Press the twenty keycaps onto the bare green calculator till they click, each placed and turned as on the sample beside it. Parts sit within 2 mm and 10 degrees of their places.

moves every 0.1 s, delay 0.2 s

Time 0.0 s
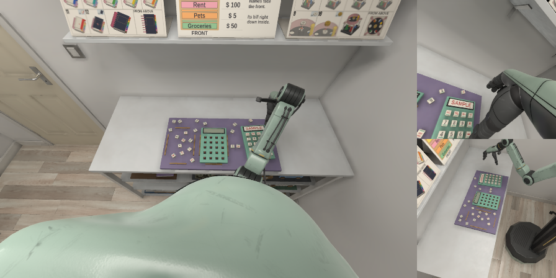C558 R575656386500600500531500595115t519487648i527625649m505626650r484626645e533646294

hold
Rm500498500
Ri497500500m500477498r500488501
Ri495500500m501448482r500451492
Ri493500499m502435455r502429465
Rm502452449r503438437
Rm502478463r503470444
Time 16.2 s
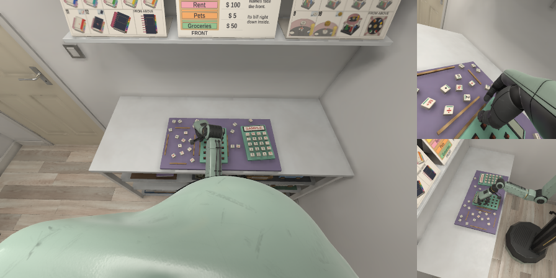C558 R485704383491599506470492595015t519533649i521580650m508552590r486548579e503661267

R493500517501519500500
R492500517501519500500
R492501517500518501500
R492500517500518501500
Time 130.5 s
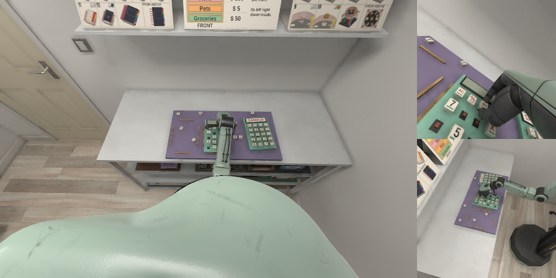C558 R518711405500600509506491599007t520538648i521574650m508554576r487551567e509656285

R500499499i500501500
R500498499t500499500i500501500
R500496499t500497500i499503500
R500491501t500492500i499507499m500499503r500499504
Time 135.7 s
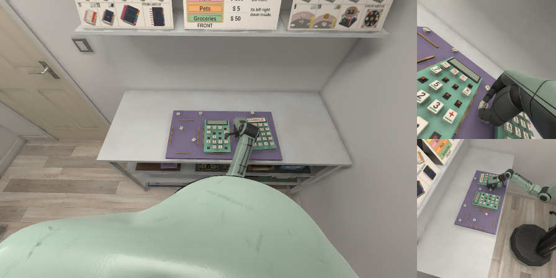C558 R541706390500600508502492600006t519539648i521574650m508553584r487548574e515658276

R458498480m500500496r500501497
R453499477499501500500
R452500476m500500497r500501497
R453501477m500501497r500501498
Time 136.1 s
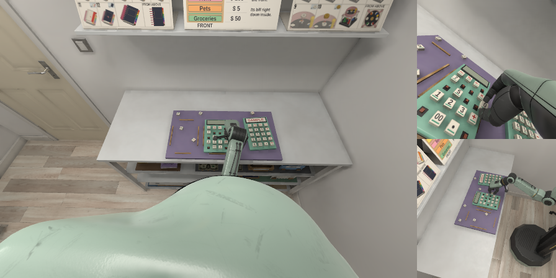C558 R525704383501600509504491600006t519538648i521574650m508553580r487549571e509661267

R457503479500501501500
R463504482r500502499
R474508487
R485511493
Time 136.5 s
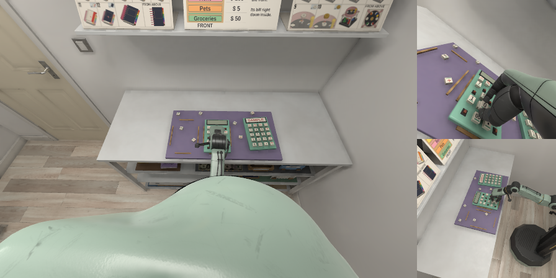C558 R505704373501600508506492599006t519538648i521574650m508554576r487550569e504663254

R493508497
hold
R500500500
hold
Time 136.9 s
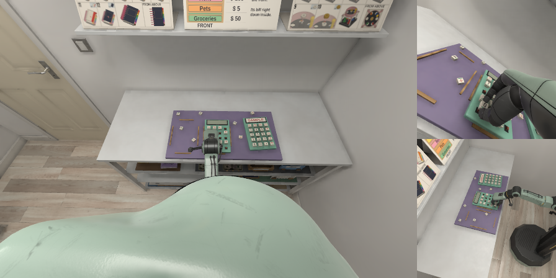C558 R499708370501600508505492600006t519538648i521574650m508554576r487552568e503664250

R500501500500501500500
R500504500
R500508499500501500500
R500509499
R500508500t502511497i502489497
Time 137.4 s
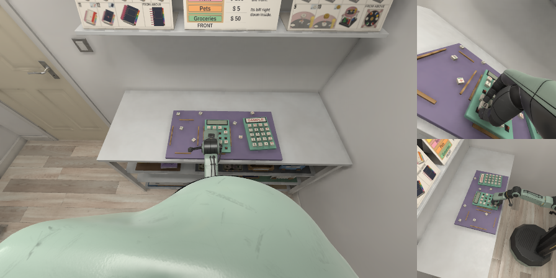C558 R499708370501600508506492599006t519538648i521574650m508554576r487552568e503664250

R500504500t501504499i501496499
Rt500500499i500501500
R500500500t499500500
R500499499t500500499i500502500
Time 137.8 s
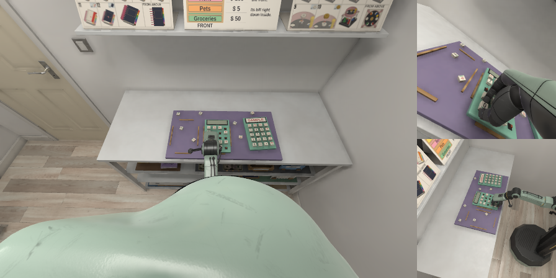C558 R499711370501600508507492599007t519538649i521574650m508554576r487552568e503664249

Rt500499500i499502500
R500497500t500498500i499504500
R500491501t500493500i498508500m500499503r500499503
R500487505i499507500m500500505r500498507
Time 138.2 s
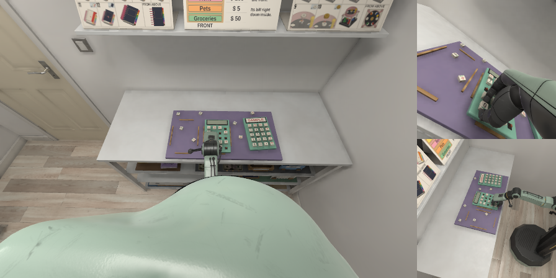C558 R499711369501600508507492599009t519536648i521575650m508554576r487552568e503664248

R503492514t501496500i500504500m500497507r500497508
R505499521m500499508r500498508
R504506515m500501505
R502508506m500501505r500500503
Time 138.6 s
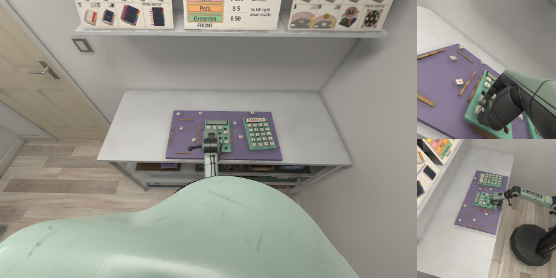C558 R499707371501600508507492599019t519530648i520583650m508553580r487550573e503664252

R500502501
R500498502m500500503r500500501
R500502503
R500507502m499500502
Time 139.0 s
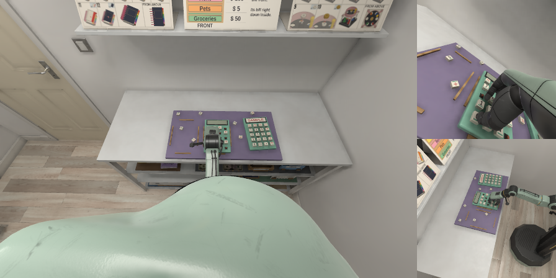C558 R501709377500600508507492599019t520529648i520583650m508552587r487548579e503663256

R500507500
hold
hold
Rt500500501
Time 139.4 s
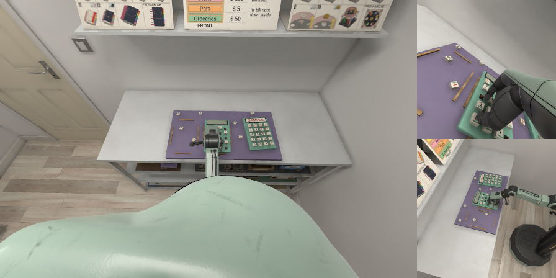C558 R501709378500600508507492599019t520529648i520583650m508552590r487548580e503663258

R500505500
R500499499
R499493499501501499500t500501500i500499500
R495490501501507499500t500502500
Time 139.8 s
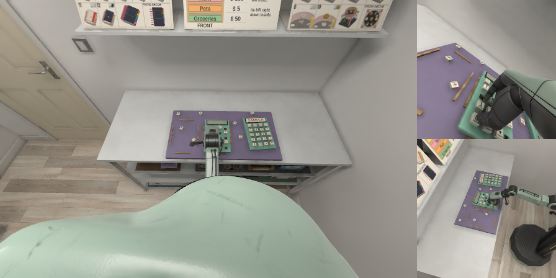C558 R501709378500600508507492599019t520530649i520583650m508552590r487548580e503663258

R490491501501514500500t500507499i500494499m500500498r500500499
R480494503501516500500t500501500i499499500m500501500r500500501
R471497504500516500500t500502500i500499500r500500501
R467499506500517500500t500497500m500500501r500500501
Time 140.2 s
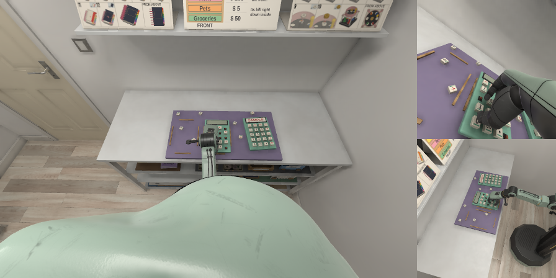C558 R499705377502600508518491598016t520532649i521582650m508552589r487548579e502663257

R465500506500517500500t500498500
R466502505500516500500
R469506505500516500500
R477512504499516500500
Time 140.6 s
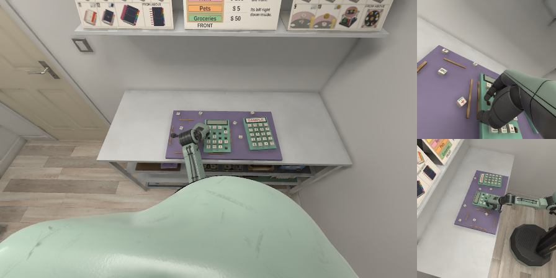C558 R485705379504600508542491590016t519532649i521581650m508552590r487548580e498662263

R486515502499515500500
R494510501500509500500
hold
hold
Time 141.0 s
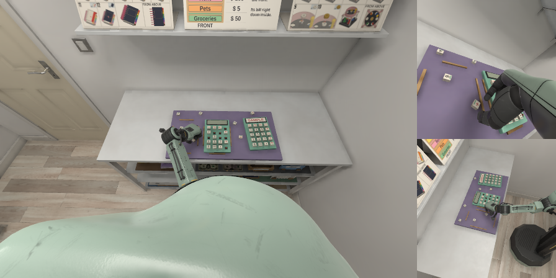C558 R475710381506600506563491577016t519532649i521581650m508552590r487548580e491659272

hold
R500501500
R501504505
R503509512500500501500
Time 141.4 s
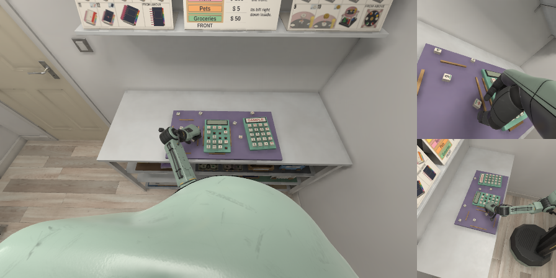C558 R474710381506600507565491576016t519532649i521581650m508552590r487548580e490659273

R504513513
R503515508
R501513503t500503500i500498500
R501510501t500505500i500494500
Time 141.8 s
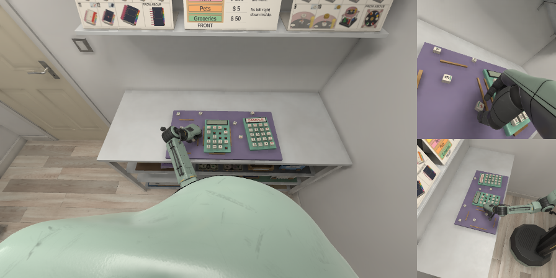C558 R476714385505600506565492576016t519532649i521581650m508552589r487548580e490658276

R500506500i500491500
Rt500504500i500496500
Rt500504500i500496500
Rt500502499
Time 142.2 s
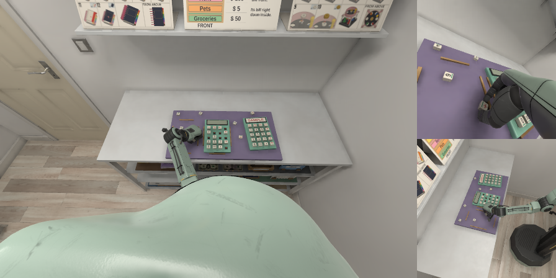C558 R476718386505600507565492576011t519534649i521576650m508552589r487548580e490658277

R501500500t501507498i501492498m500500498r500500497
R501496500t502513496i502487496m500500496r500500496
R500486500t502515496i503486495
R500474499i502486495m500500496r500500496
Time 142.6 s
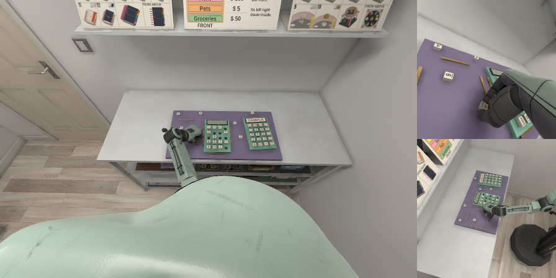C558 R476718386505600506565492576008t519536648i521574650m508552589r487548580e490658277

R503472498500496500500m500500496
R507479497499488500500t502515496r500500497
R511487496499483500500i502487496m500500496r500501497
R513492496500482500500
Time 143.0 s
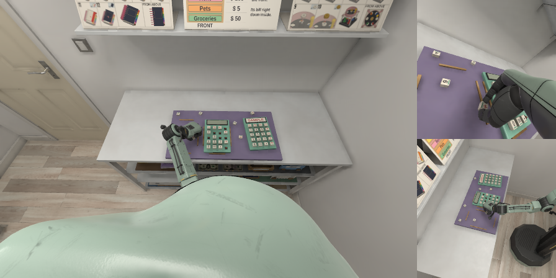C558 R476710386505600507564491576007t519536648i521572649m508552585r487548575e490658276

R510495497501487500500m500500496r500501497
R504498499501494500500
Rm500500497r500501497
Rm500501497
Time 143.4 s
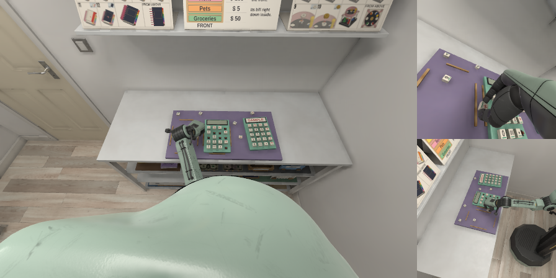C558 R480705384504600507544492589007t519537648i521572650m508553581r487549572e495661269

R500500500
Rr500501498 B503500500
B513500500
B527500500
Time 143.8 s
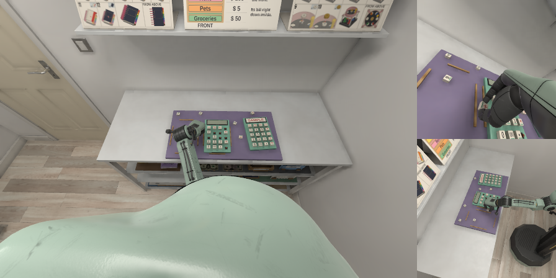C558 R481704384503600508541491591007t519537648i521572650m508553576r487550569e496661268

B539500500
B546500500
B549500500
B549500500
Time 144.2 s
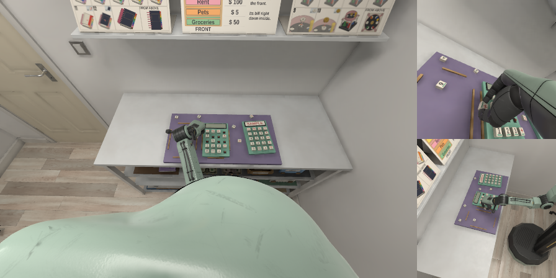C558 R481704385503600508541491591007t519537648i521572650m508554576r487551567e496661270

B543500500
B533500500
B521500500
hold
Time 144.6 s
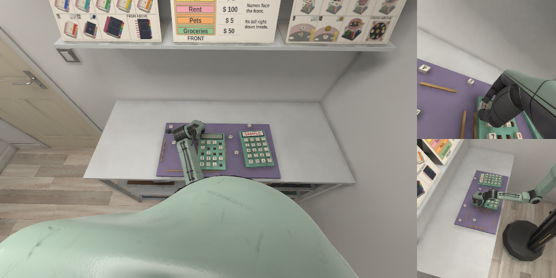C558 R481705384503600508541492591007t519537648i521572650m508554576r487551567e495661268

hold
hold
hold
hold
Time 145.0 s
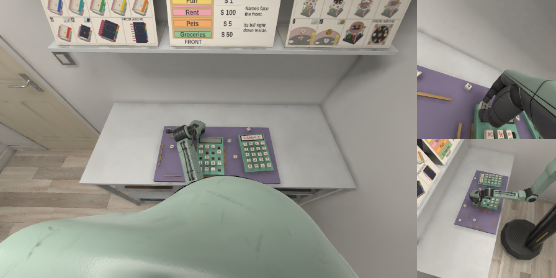C558 R481705384503600508541492591007t519537648i521572650m508554576r487551567e495661268

R502501502500492500500
R502500499500485500500
R504499497500482500500
R505500497500482500500
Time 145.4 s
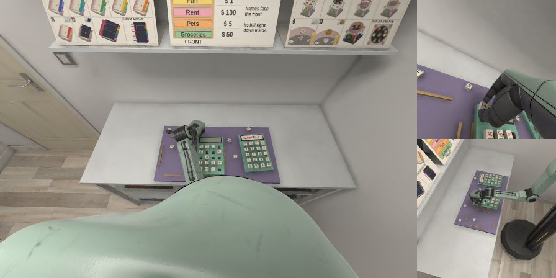C558 R481705384503600508537492593007t519537648i521572650m508554576r487551567e496661267

R508501497500482500500
R509501497500482501500
R511501497500482501500
R513501495500483500500
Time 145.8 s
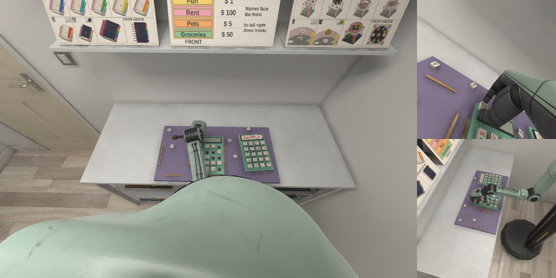C558 R483705383502600508514492599007t519537648i521572650m508554576r487551567e499662265

R515500494500483500500
R516499494500482500500
R517499495500482500500
R517500495500482500500
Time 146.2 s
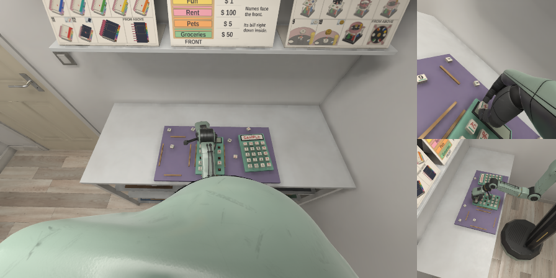C558 R489705381499600508483492598007t519537648i521572650m508554576r487551567e502662263

R517500495500482500500
R517500494499482500500
R517500494499482500500
R517500494500482500500
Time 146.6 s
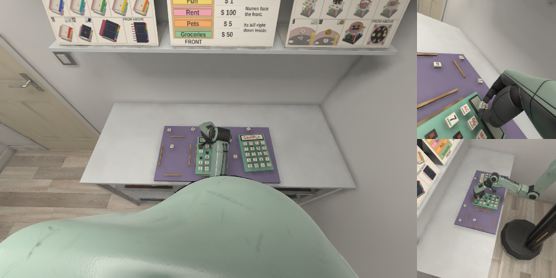C558 R496705379497600508457491590007t519537648i521572650m508554576r487551567e505662264

R517500494499483500500
R517500495499483500500
R517501495499482500500
R517501495500482500500
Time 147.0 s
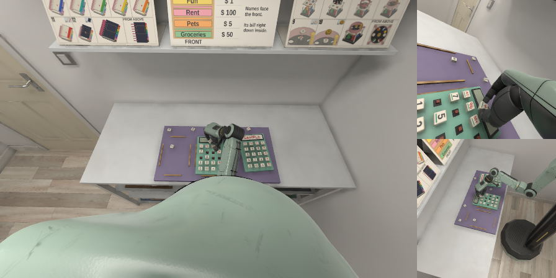C558 R503705376495600507434491574007t519537648i521572650m508554576r487551567e509661270

R515500495500482500500
R513501495499482500500
R511501496499483500500
R509501497499483500500
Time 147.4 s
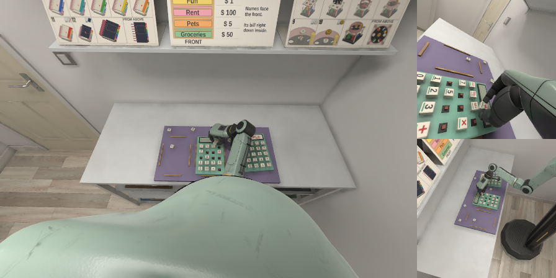C558 R510705373493600506416491553007t519537648i521572650m508554576r487551567e514658277

R508502498499482500500
R506503499499482500500
R504505499499482499500
R502506499500483499500
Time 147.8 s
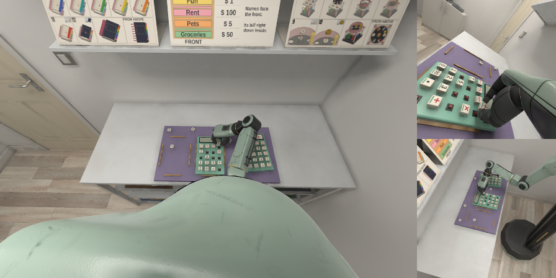C558 R514706372491600503405491528007t519537648i521572650m508554576r487551567e519654286

R501504500500490500500
R500501500
hold
hold
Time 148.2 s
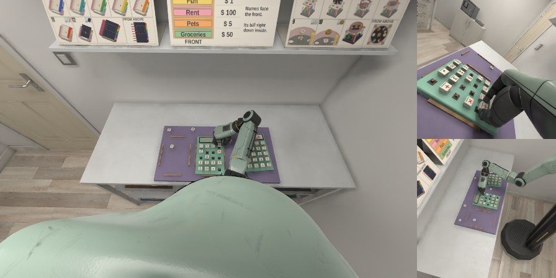C558 R516708371491600501401491506007t519537648i521572650m508554576r487551567e521649294

R500504499
R499508498499499500500
R499508498
R500507499t502511497i501490497
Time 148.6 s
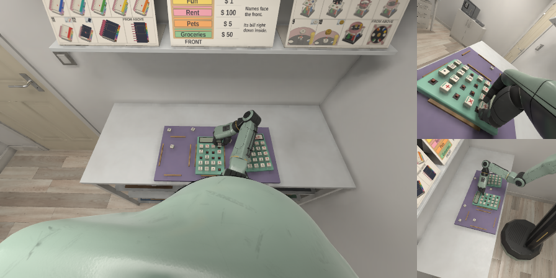C558 R516709371491600501401491506007t519537648i521572650m508554576r487551567e521649294

Rt501504499i501497499
Rt500499500i500501500
R500500500
R501499500i500501500
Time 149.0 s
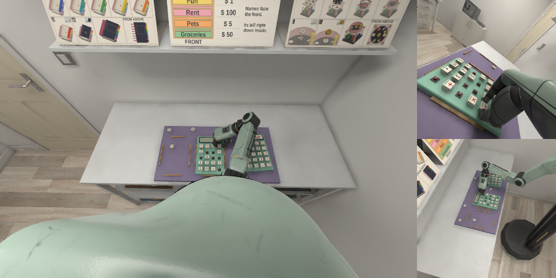C558 R516711370491600500401491505008t520536648i521572650m508554576r487551567e521649294

R501498500t500500499i500502500
R501497500t500498500i499504500
R499491500t500493500i498509500m500499503r500499504
R495487500m500500505r500498506
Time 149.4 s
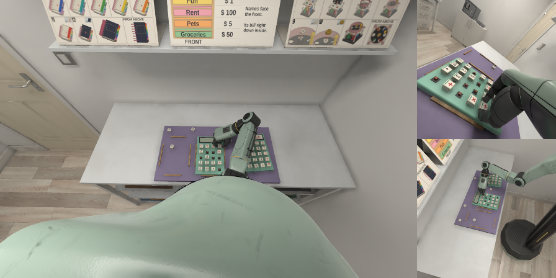C558 R516711370491600500401491505010t519535648i521574650m508554576r487551567e522649294

R486491503t500497500i499505500m500497507r500499506
R479499505i500501500m500499508r500499507
R485507504m500500505r500499506
R495510501m500501505r500499505
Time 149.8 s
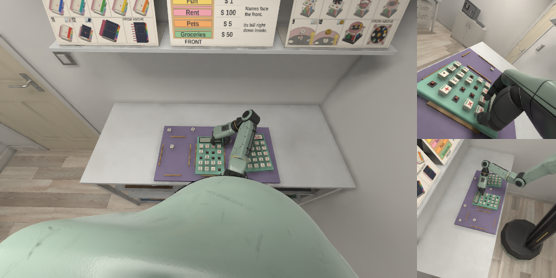C558 R513707371491600500401491505020t519529648i520583650m508553581r487550572e520650294

R498502500r500499503
R497498500m500500503
R498502500t500500501m500501502r500500501
R499507500
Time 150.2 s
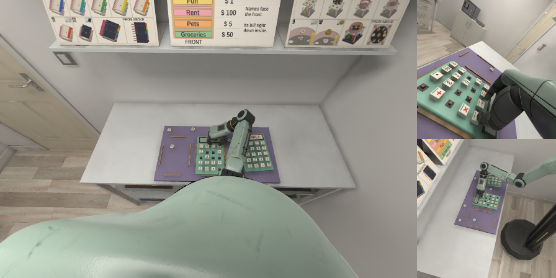C558 R509709372492600500400492505019t519529648i520583650m508552587r487548579e519650294

hold
R500507499m500500501
hold
R499507500t500499500
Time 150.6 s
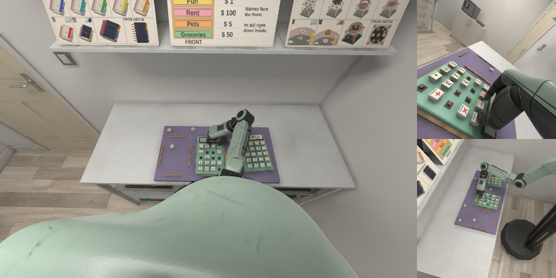C558 R509709373492600500400492505019t519530649i520583650m508552589r487548580e518650295

R499506500500500501500
R499499499
R498492500t499497500i499501500
R494489507500505501500t500498500i500501500
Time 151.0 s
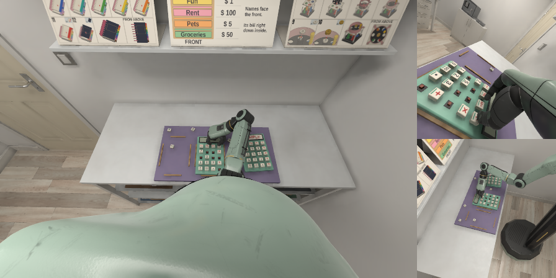C558 R509709373493600500400493505018t520530649i520583650m508552590r487548580e518650295

R488490515500510501500t500499500
R477493526500512500500
R468495536501512500500
R465498541501512500500
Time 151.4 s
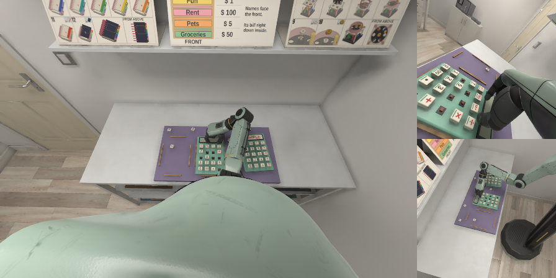C558 R505705375492600500401492513021t519528649i520584650m508552590r487548580e517650294

R465500542501512500500
R465501541501512500500
R466503538501512500500
R474512530501512500500
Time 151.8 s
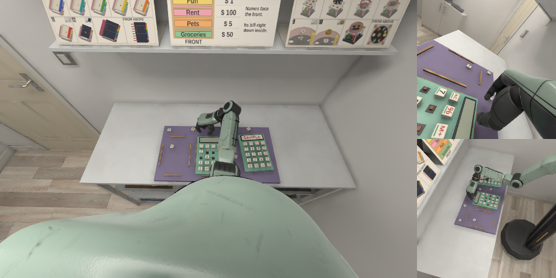C558 R493704390492600501404492529021t519528649i520584650m508552590r487548580e512645302

R483520519502512500500
R492515509502508501500
R498505502
hold
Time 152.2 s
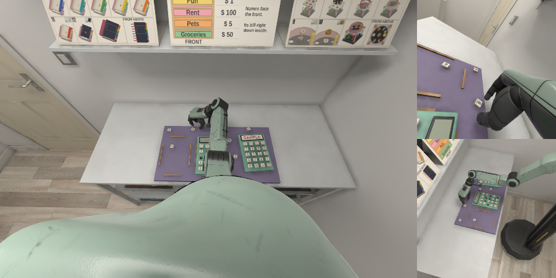C558 R480709406493600502412493547021t519528649i520584650m508552590r487548580e508640310

hold
R492506500501500499500
R485511500t500501500i500499500
R487514500t500504500i500497500m500500499
